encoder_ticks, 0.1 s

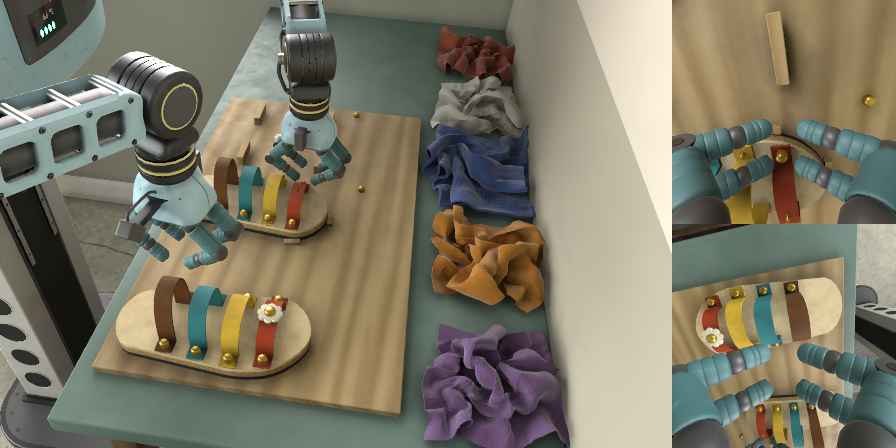R joints 106 72 -113 136 -93 81 73, 344 -239 140, 0 -1 -100, -98 18 0, 20, tips 19 -18 109, 19 18 109, -19 18 109, -19 -18 109. L joints 81 25 -103 96 -100 74 64, 441 58 37, 0 0 -100, 99 -15 0, 18, tips 18 18 109, 19 -17 109, -19 -17 109, -19 17 109. Torso joints 704. Base. Camera 569 -697 663, -7 72 -69, 99 14 4
3256,2871,757,3592,991,2974,2877,20,19,-18,109,19,18,109,-19,18,109,-19,-18,109,2969,2337,879,3137,909,2894,2773,18,18,18,109,19,-17,109,-19,-17,109,-19,17,109,704,0,0,2048

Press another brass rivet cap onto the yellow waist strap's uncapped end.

3255,2871,757,3592,991,2974,2877,20,19,-18,109,19,18,109,-19,17,109,-19,-17,109,2974,2335,892,3074,928,2899,2741,20,18,17,109,19,-18,109,-19,-18,109,-19,19,109,703,0,0,2048
